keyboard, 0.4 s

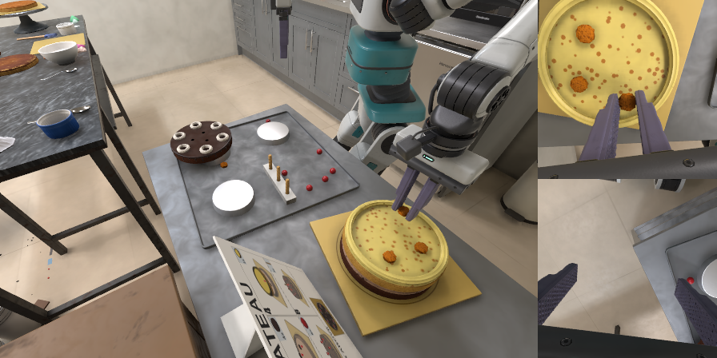R 43 327 1000, 0 100 0, -8 0 -100, 128. L 262 427 322, 0 100 0, -58 0 82, 21. Base. Camera 545, -3 71 70, 100 5 0

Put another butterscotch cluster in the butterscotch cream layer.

L> a1 f20 w1 x5
